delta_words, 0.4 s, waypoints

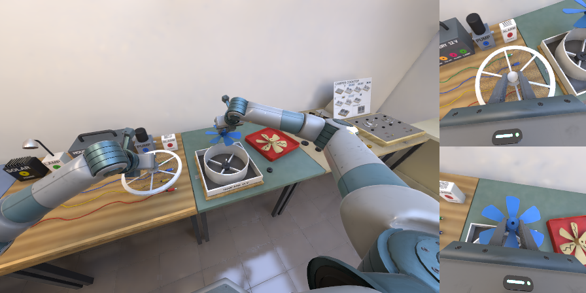R 20 456 659, -18 79 59, 96 0 30, 33. L -283 453 407, -6 78 62, 100 0 9, 31. Camera 609, 0 65 76, 100 0 0

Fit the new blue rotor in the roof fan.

R right 16 down 13 near 125 ccw 2 close 33 L right 0 close 10
